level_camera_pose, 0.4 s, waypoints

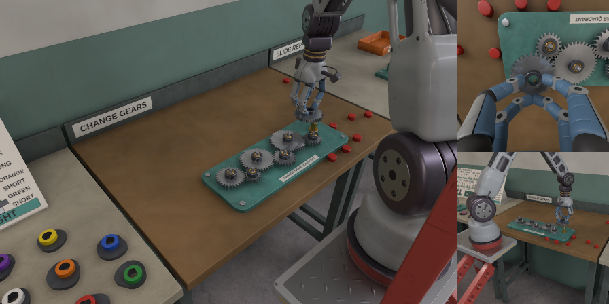R 228 516 868, -1 100 1, -75 0 -67, 22, tips 19 -18 146, 18 20 147, -18 5 142, -18 -5 141. Base. Camera 608, 0 62 78, 100 0 0
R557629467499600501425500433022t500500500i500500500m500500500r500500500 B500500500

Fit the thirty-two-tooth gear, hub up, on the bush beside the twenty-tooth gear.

R563631468500600500425500434008t500528486i500459477m500476484r500524485
